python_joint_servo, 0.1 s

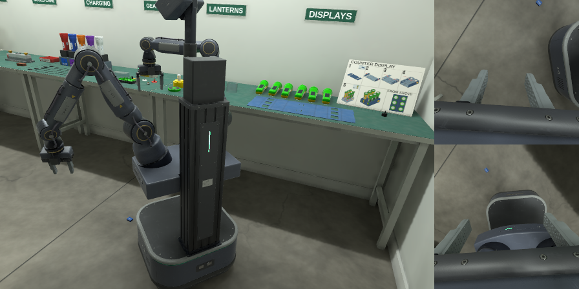R joints -36 31 19 75 -21 92 56, 372 55 889, 0 0 -100, 0 -100 0, 110. L joints 99 9 14 117 17 40 -119, 135 522 617, 25 -8 -97, -32 -95 0, 56. Torso joints 242. Base. Camera -1072 457 1266, 78 -45 -43, -48 -88 5
right.servo_j([-0.634, 0.534, 0.327, 1.316, -0.367, 1.610, 0.982])
right.gripper.move(0.110)
left.servo_j([1.735, 0.152, 0.251, 2.042, 0.301, 0.690, -2.071])
left.gripper.move(0.056)
torso.move(0.242)
base.move(0.000, 0.000, 0.000)

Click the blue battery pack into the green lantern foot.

right.servo_j([-0.636, 0.535, 0.327, 1.301, -0.367, 1.624, 0.980])
left.servo_j([1.739, 0.142, 0.257, 2.038, 0.298, 0.703, -2.063])
torso.move(0.217)
